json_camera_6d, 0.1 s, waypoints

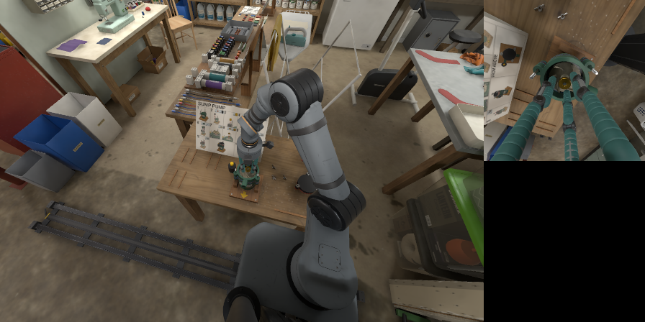R 30 34 847, 0 54 84, 81 50 -32, 36. Base. Head 15 57. Camera 914, 0 -54 -84
{"arm": {"position": [0.030, 0.034, 0.847], "rotation": [0.592, -0.678, 0.436, 0.806, 0.497, -0.321], "gripper": 0.036}, "base": [0.000, 0.000, 0.000], "head": [0.254, 1.000]}

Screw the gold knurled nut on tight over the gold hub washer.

{"arm": {"position": [0.030, 0.034, 0.846], "rotation": [0.335, -0.789, 0.515, 0.942, 0.278, -0.187], "gripper": 0.036}, "base": [0.000, 0.000, 0.000], "head": [0.248, 0.998]}
